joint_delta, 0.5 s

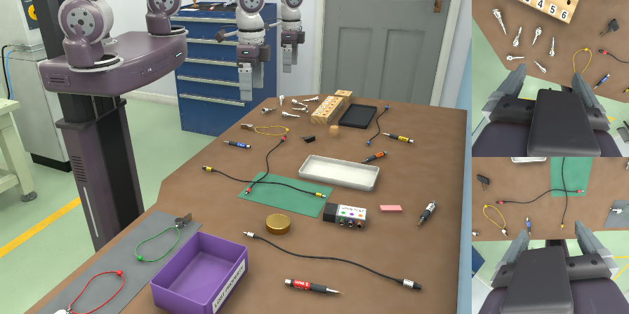R joints -24 29 14 105 0 32 24, 413 -32 244, 0 0 -100, 0 -100 0, 94. L joints 27 36 19 94 0 31 -28, 428 380 198, 0 0 -100, 0 -100 0, 94. Torso joints 802. Base. Camera 706 -974 577, -31 82 -48, 94 32 -5

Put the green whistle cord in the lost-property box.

R569467539567499427311452 L500499500501500500500500 B500500500
